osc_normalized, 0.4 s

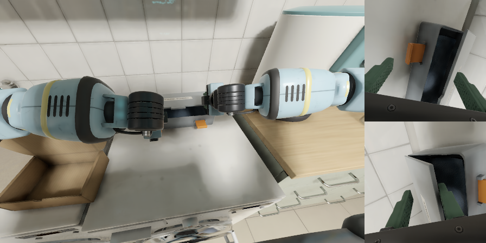R 648 -168 130, 83 3 -56, -56 0 -83, 43. L 548 55 119, 67 7 -74, 74 2 68, 101. Base. Head -7 43. Camera 210 -10 426, 73 -9 -68, -12 -99 0

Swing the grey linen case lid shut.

[-0.128, -0.005, -0.111, -0.007, 0.012, -0.010, -0.31, 0.000, 0.000, 0.000, 0.000, 0.000, 0.000, -0.83, 0.000, 0.000, 0.000, 0.000, 0.000]
